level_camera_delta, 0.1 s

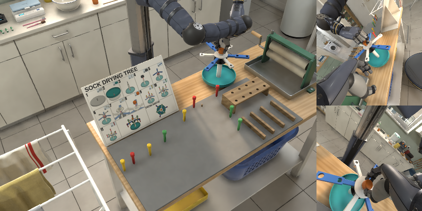R 287 925 1322, 0 100 0, -59 0 81, 22, tips 13 29 124, 25 65 125, 6 66 125, -10 41 60, -21 40 54. L 376 922 1524, 0 100 0, 22 0 98, 35, tips 15 -22 124, 23 -72 125, 6 -72 125, -10 -40 66, -21 -39 60. Base. Camera 1984, -4 71 71, 100 5 0

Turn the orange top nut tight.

R500500499500550500485t507532487i496482493m499483493r500501497l500500498 L500500500t500500500i500500500m500500500r500500500l500500500 B500500500
